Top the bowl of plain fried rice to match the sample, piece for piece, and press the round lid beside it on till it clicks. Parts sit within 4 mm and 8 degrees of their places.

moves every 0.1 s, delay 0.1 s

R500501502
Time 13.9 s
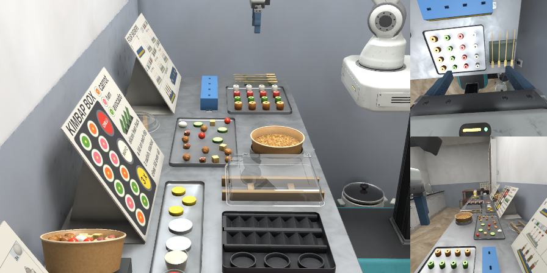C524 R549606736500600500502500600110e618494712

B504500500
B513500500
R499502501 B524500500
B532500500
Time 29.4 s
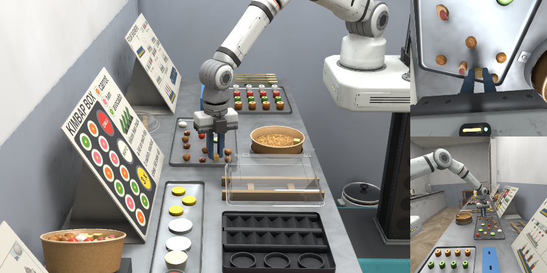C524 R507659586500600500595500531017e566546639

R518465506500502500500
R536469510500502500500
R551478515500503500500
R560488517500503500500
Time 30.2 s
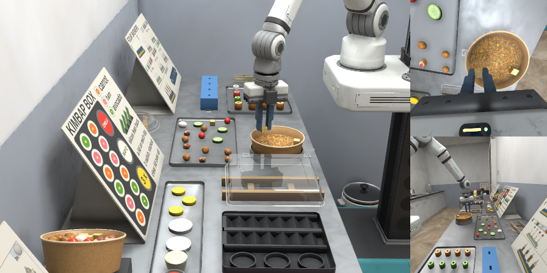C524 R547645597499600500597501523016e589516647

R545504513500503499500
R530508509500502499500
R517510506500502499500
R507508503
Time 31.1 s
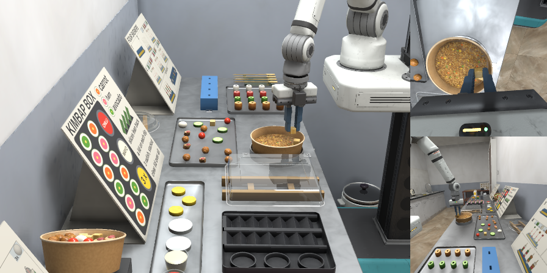C524 R561648600500600500598500519016e594513646

R501517501
R500513501
R500508502
R500504501
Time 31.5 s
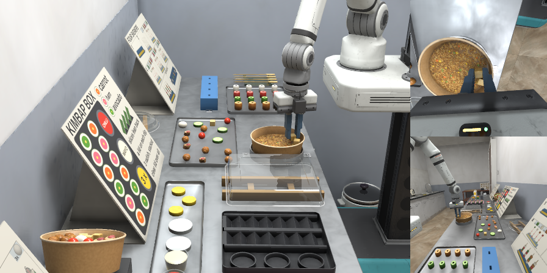C524 R562654600500600500598500519016e592516644

hold
R500502501500500500505
hold
hold
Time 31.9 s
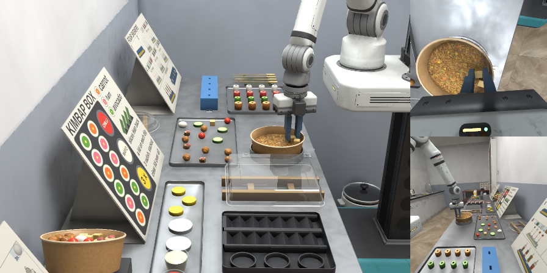C524 R562655600500600500598500519021e592516643

hold
R500499502
R500493502
R498487501
R486491498
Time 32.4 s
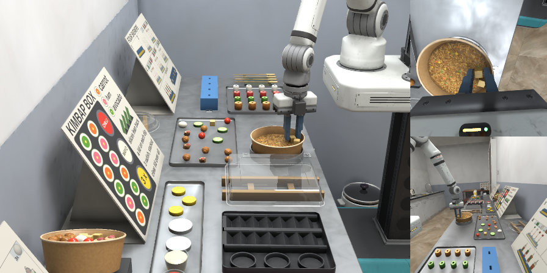C524 R561653601500600500598500519021e593515645

R475499496
R478509497
R490514500
R499513501
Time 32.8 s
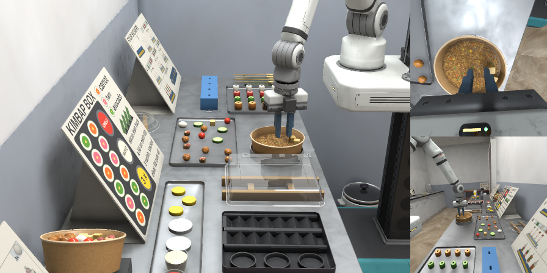C524 R554653599501600500598499519021e588518644

R501509501
R504504502
R507501503
R508500503
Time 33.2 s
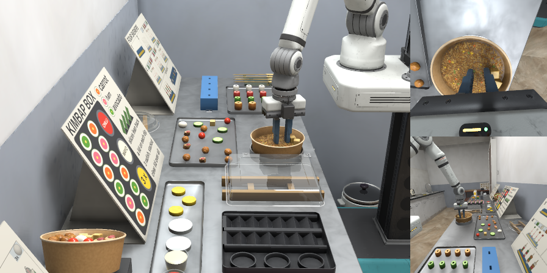C524 R555656599500600500598500519021e588519643

R506501502
R503501502
hold
R499498501
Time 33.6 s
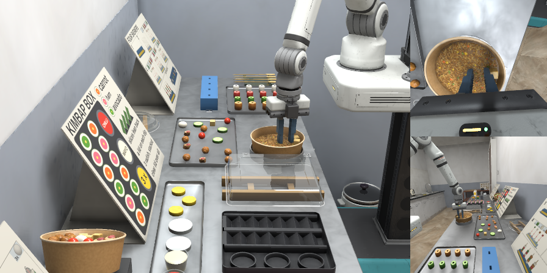C524 R557656600500600500598500519021e589519643

R498495501
R497485501
R495477500
R485479497499496501500
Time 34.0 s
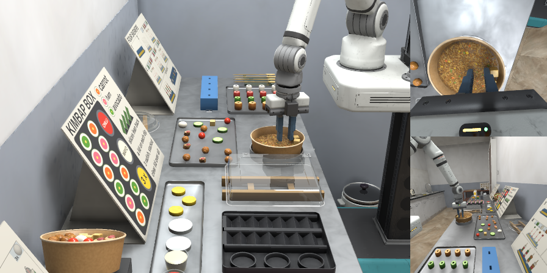C524 R556652599500600500598500519021e591516645

R471487492500492500506
R455495486500488500500
R444500483500485500500
R440504483500483500500
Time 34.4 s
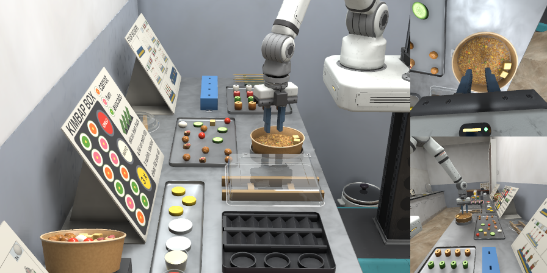C524 R541647595500600500595500532027e584521645

R441507483500483500500
R451514485500483501500
R463520489500484501500
R478521494500487501500
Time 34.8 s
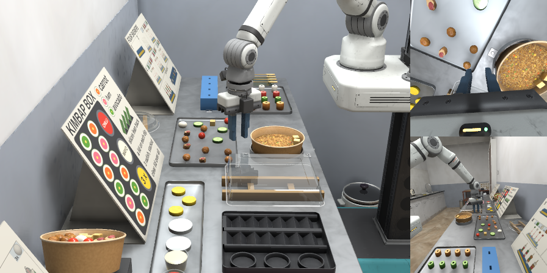C524 R519651588500600500584499554027e572536641

R490518498499491500500
R498510500
hold
R500500501500500501500
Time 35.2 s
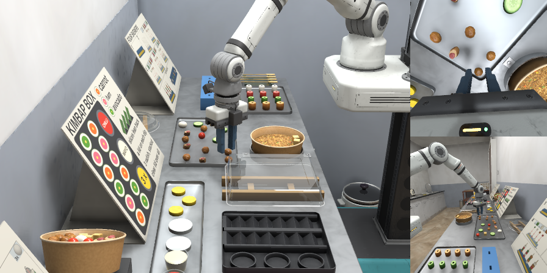C524 R514657586501600500578500563027e569540639

hold
hold
R500507502500500500503
R500512502
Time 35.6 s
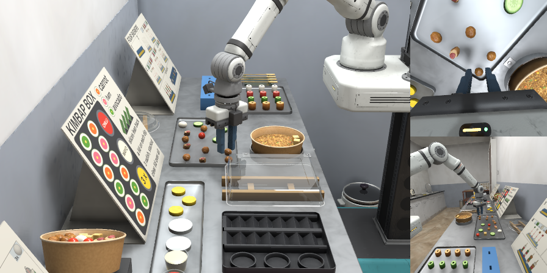C524 R514657586500600500578500563027e569541639

R500515502
R500513501
R500509501
R500505501499500500487
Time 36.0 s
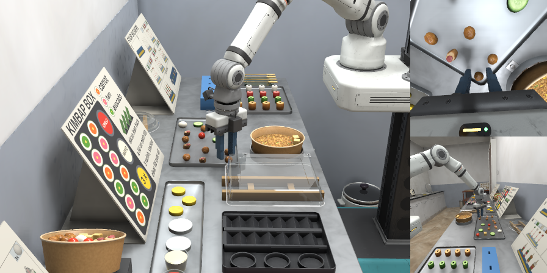C524 R514662586500600500578500563030e568544638

R501503502
hold
hold
R500499501
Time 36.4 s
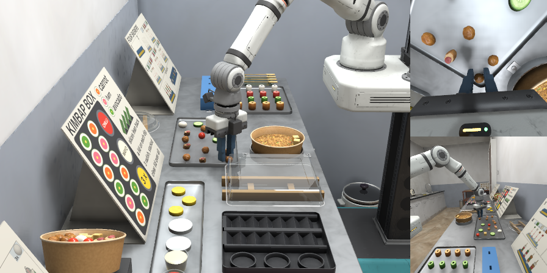C524 R514663587500600500578500563020e568544638

R500490501
R501479502500498500500
R506470504500493500500
R514467508500486500500
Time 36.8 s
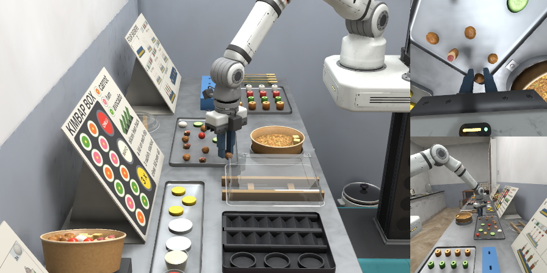C524 R514657587500600500576500565019e570539640

R528471514500479500500
R541478519501474500500
R548486523501472500500
R550493524500472500500
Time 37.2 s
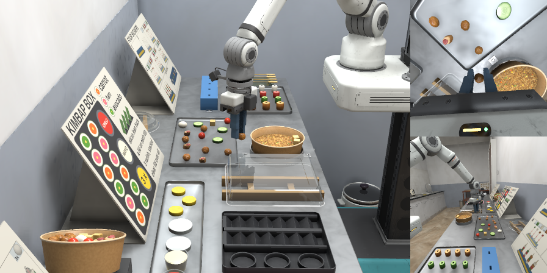C524 R527646592499600500552500586019e580523645

R551498525500472499500
R550501524501472499500
R544503521501472500500
R536505518500473500500
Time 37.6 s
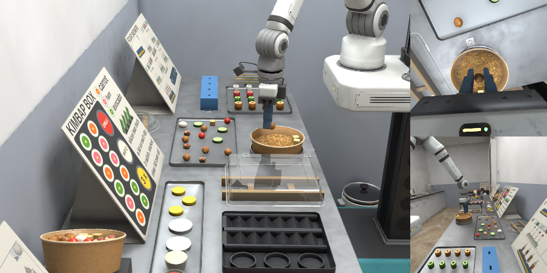C524 R548645602499600500513500599019e590513650

R524508513500479499500
R514510508500485499500
R506507504500492499500
hold
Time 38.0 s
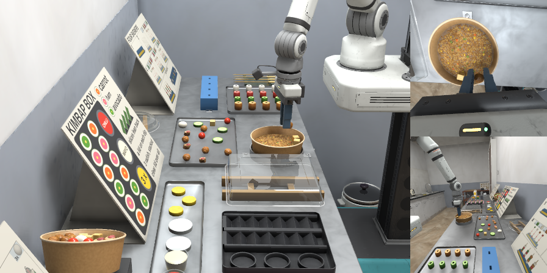C524 R558648606500600500484500599019e592511650

hold
hold
R499508500500499500500
R499515500500498500500
